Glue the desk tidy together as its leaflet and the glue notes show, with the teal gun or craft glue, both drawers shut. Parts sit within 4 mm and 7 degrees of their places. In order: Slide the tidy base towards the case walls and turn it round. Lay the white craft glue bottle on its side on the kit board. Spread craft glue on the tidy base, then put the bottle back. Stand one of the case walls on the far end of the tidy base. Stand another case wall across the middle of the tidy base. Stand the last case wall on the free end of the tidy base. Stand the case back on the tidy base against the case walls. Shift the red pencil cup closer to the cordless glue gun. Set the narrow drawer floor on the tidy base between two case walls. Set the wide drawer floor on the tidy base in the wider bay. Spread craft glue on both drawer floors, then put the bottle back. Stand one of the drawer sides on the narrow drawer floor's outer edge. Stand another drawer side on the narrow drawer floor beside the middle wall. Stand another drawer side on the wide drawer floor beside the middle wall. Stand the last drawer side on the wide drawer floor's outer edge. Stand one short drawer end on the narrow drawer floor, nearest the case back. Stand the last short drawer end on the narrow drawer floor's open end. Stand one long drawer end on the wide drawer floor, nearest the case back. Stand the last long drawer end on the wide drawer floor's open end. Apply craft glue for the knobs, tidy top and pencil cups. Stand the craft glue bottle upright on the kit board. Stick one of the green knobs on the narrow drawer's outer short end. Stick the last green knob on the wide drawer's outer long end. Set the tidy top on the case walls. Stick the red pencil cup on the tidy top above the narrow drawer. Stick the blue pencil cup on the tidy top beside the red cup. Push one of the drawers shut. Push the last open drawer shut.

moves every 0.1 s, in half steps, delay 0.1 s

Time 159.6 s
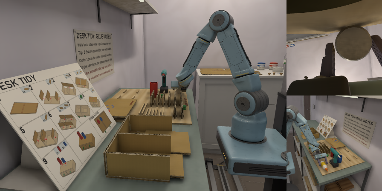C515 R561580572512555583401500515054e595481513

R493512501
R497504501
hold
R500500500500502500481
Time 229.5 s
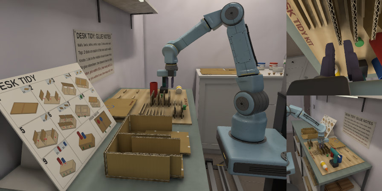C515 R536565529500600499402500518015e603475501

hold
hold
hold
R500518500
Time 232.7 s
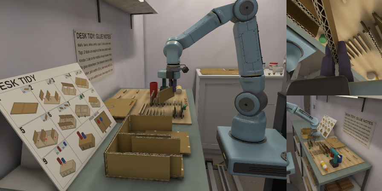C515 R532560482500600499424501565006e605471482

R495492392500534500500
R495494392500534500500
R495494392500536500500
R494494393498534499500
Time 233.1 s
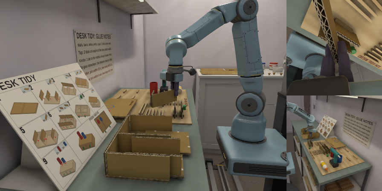C515 R531559460500600500440500580006e604471479

R494496393498534499500
R496496390500534500500e452512493
R496496390499534502500
R495496392497536501500
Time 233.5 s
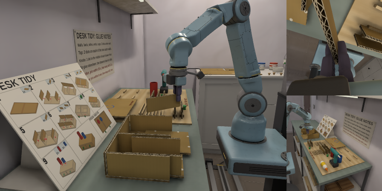C515 R530558436500600500463500593006e595473478

R494498393498534499500
R495498392500534500500
R495500392500534500500
R496500394500534500500
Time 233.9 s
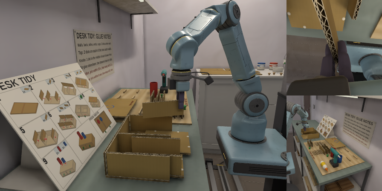C515 R529557413500600500488500599006e583478471

R495504401500532500500
R496506408499530502500
R497508431499522502500
R499508454498514499500
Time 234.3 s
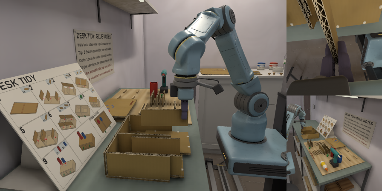C515 R528559391500600500512500599006e573484458

R500504478
R498502495500502500500
hold
hold
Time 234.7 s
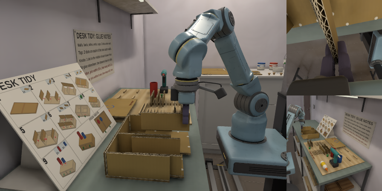C515 R527559387501600500516500599006e571486454

R502516501
R502534501
R499544502
R499546502
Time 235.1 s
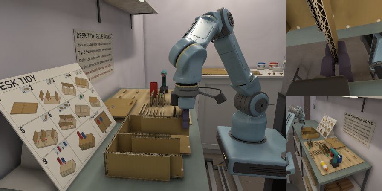C515 R528564387501600500516500599006e570487453

R500548500
R500542496e481514497
R500532496
R498522495
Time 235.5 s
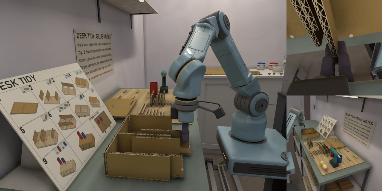C515 R528574387501600500516500599006e566490452

R502514496
R500512500
hold
hold
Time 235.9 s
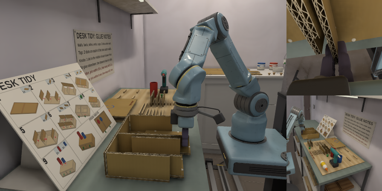C515 R527577386500600500516500599006e565491451

R500502500
hold
hold
R500502500500500500510
R500502500500500500509
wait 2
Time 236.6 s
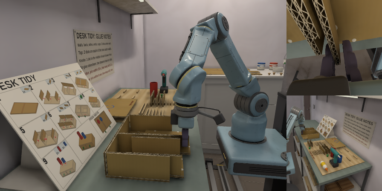C515 R527577386500600500516500599015e565491451

hold
R500500496
R498500495
hold
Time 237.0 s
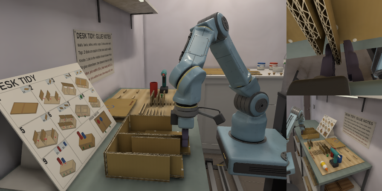C515 R527577386500600500516500599015e565491451

hold
hold
R503482499
R507462499
R509452500
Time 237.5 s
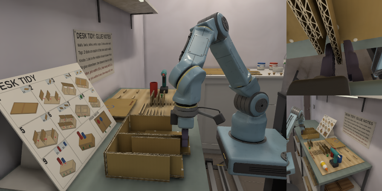C515 R527576386500600500516500599015e565491451

R505456503
R503470515500496500500
R500482531500490500500
R498490557500482500500
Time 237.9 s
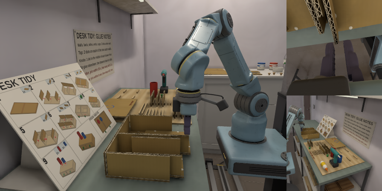C515 R529567387500600500515500599015e569487453

R500492579500476500500
R501494595500470500500e528474564
R498496605501468498500
R498498609501466498500
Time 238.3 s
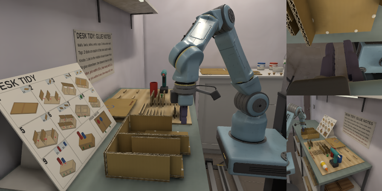C515 R529565403500600499498501600015e575482464

R500498606500466500500
R501498608500466500500
R498498609500468500500
R500500606502468501500
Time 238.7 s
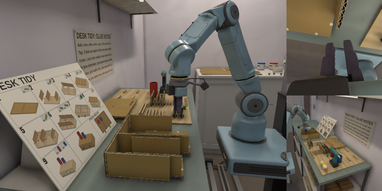C515 R529564427500600499472501596015e584477476

R499500607503466499500
R499500607501466498500e535490532
R498500605500468500500e532492530
R498500609500466500500
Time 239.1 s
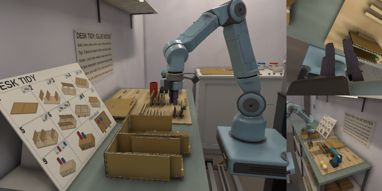C515 R528564450500600499449501586015e594474483

R499500607500466500500
R498502609502466501500
R501502608502466501500
R499502607500466500500
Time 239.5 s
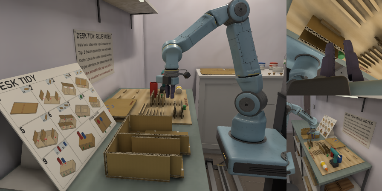C515 R528564474500600499429501571015e599473488

R499502607500468500500
R500502606503468499500
R499500607503466499500e501510550
R498502609500466500500
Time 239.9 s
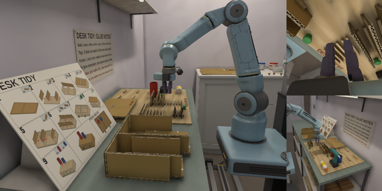C515 R529565498500600499414500551015e601474494

R500502610500466500500
R498502600500468500500
R499502589500472500500
R500502570500480500500
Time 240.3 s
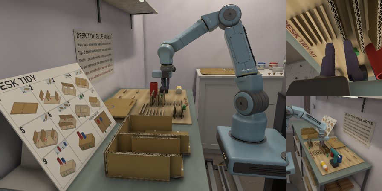C515 R528565524500600499403500525015e601478509

R499502546502486501500
R500500522502492501500
R501500507
hold
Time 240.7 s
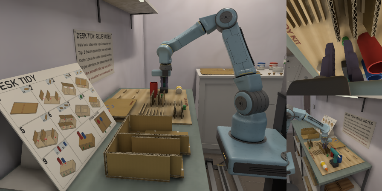C515 R529565533499600499401500516015e601479513

R498500499
R498502499
R498518499
R501534498
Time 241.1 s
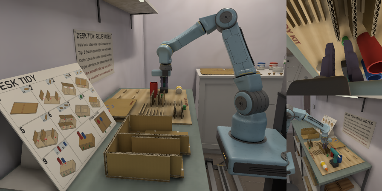C515 R528566532499600499401499516015e600479513

R500544500
R500544500
R497538501
R493526501
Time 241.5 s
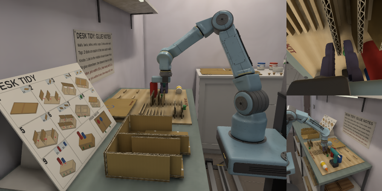C515 R528575532500600499401500516015e598482516

R495516502
hold
hold
R500498500500500500485
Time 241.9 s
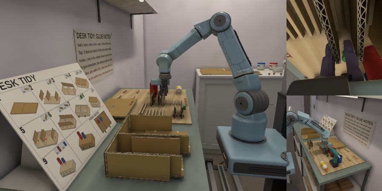C515 R527578532500600499401500516015e596483518

hold
hold
hold
hold
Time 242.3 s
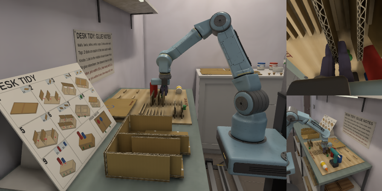C515 R527578533500600499401500516006e596483518

hold
R500480500
R499460497
R501452494500502500500
R500454487500506500500
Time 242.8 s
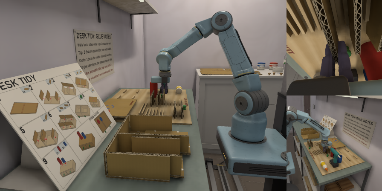C515 R527573532499600499401499516006e597482516

R501462462500516500500
R504474439498524499500
R504478421500530500500
R505482412500534500500
